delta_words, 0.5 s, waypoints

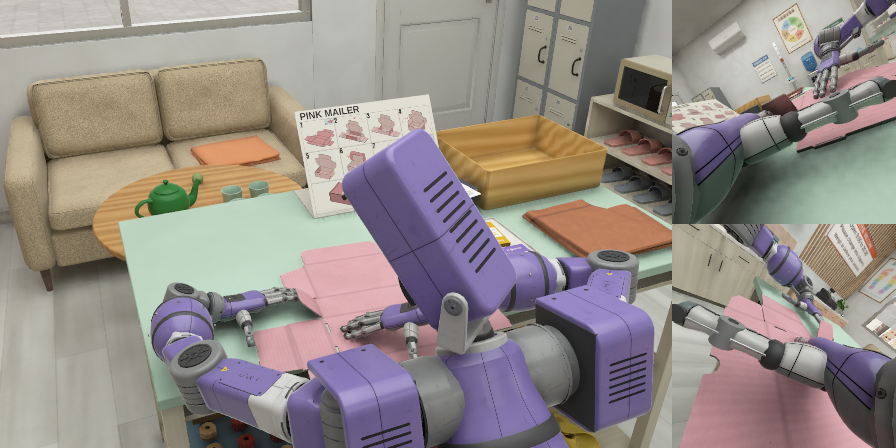R 109 887 1049, -14 99 4, -96 -15 23, 96, tips 122 1 31, 27 144 97, 4 155 99, -17 145 98. L -151 899 1139, 47 88 12, -75 46 -48, 96, tips 122 -1 32, 27 -144 96, 4 -151 105, -17 -142 100. Base. Camera 1679, 0 48 88, 100 1 0

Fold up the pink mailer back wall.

R right 2 down 22 near 1 tipnear 1 tipright 1t501500501i501504494m500491509r499494507 L right 0 tipaway 0t500501499i498507508m500501500r500500500 B500500500
